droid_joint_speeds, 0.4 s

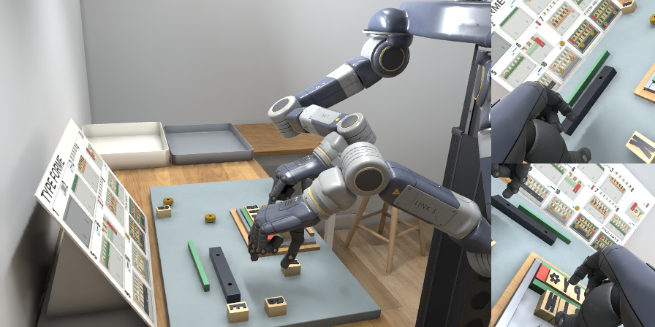R joints 11 54 -96 107 1 -98 91, 436 34 81, 27 0 -96, 96 -1 27, 25, tips 16 19 125, 15 74 126, 7 44 69, -10 41 60, -22 40 55. L joints 56 32 -57 102 40 -73 -13, 525 211 86, 12 -6 -99, -90 42 -14, 24, tips 15 -20 124, 15 -74 126, 7 -44 74, -10 -40 66, -22 -39 59. Torso joints 587. Base. Camera 756 858 518, -25 -90 -35, -97 26 3

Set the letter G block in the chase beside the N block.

[0.47, 0.25, 0.25, -0.27, 0.64, 0.65, -0.61, 0.74, 0.000, 0.000, 0.000, 0.000, 0.000, 0.000, 0.000, -0.003, 0.006, 0.000, 0.001, 0.012, 0.000, 0.000, 0.000, 0.00, 0.00, 0.00, 0.00, 0.00, 0.00, 0.00, 0.75, 0.000, 0.000, 0.000, 0.000, 0.000, 0.000, 0.000, 0.000, 0.000, 0.000, 0.000, 0.000, 0.000, 0.000, 0.000, -0.001, 0.000, 0.000, 0.000]
